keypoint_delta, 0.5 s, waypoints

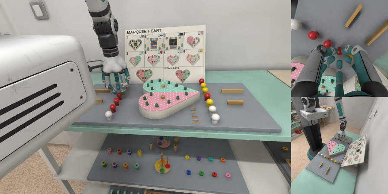R -144 307 589, 0 100 0, 45 0 89, 29, tips 0 -22 147, 21 -7 146, 13 18 146, -13 18 147, -21 -7 146. Base. Camera 1179, -4 52 85, 100 8 0

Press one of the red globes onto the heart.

R500524500504501507497501492t500505500i496501500m497496500r503496500l504501500 B500500500
